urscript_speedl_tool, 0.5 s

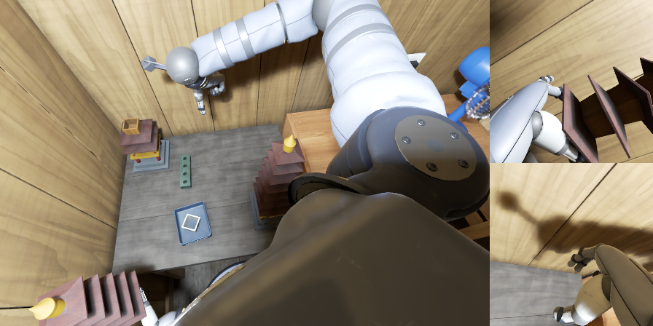R -114 490 516, 0 100 0, 27 0 96, 68, tips 15 5 124, 24 88 125, 6 88 125, -10 40 66, -21 39 60. L -282 581 -19, -78 -16 61, 62 -7 78, 96, tips 13 6 124, 21 -78 125, 5 -153 102, -17 -145 97, -38 -123 85. Base. Head -44 59. Camera 805, 0 86 51, 100 0 0

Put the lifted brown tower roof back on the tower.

speedl(in_tool([-0.002, 0.000, 0.000, 0.00, 0.00, 0.02]), a=5) # right
rq_move(74) # right
set_thumb([0.000, 0.000, 0.000]) # right
set_index([0.000, 0.000, 0.000]) # right
set_middle([0.000, 0.000, 0.000]) # right
set_ring([0.000, 0.000, 0.000]) # right
set_little([0.000, 0.000, 0.000]) # right
speedl(in_tool([0.000, 0.000, 0.000, 0.00, 0.00, 0.00]), a=5) # left
rq_move(1) # left
set_thumb([0.000, 0.000, 0.000]) # left
set_index([0.000, 0.000, 0.000]) # left
set_middle([0.000, 0.000, 0.000]) # left
set_ring([0.000, 0.000, 0.000]) # left
set_little([0.000, 0.000, 0.000]) # left
set_base([0.000, 0.000, -0.612])
set_head([0.00, 0.00])
